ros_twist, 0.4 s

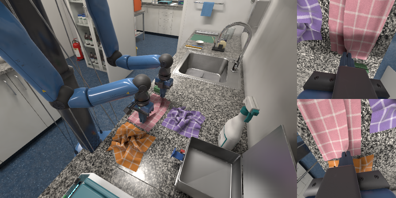R 420 -21 39, 0 -1 -100, 99 -17 0, 2. L 453 209 39, 1 0 -100, -98 17 -1, 3. Base. Camera 614 -431 580, -28 70 -66, 93 38 1

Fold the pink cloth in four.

right_twist: {linear: {x: 0.020, y: -0.011, z: -0.018}, angular: {x: 0.00, y: 0.00, z: -0.01}}
right_gripper: {position: 0.004}
left_twist: {linear: {x: 0.042, y: -0.014, z: -0.032}, angular: {x: 0.00, y: 0.00, z: 0.00}}
left_gripper: {position: 0.006}
cmd_vel: {linear: {x: 0.000, y: 0.000}, angular: {z: 0.000}}
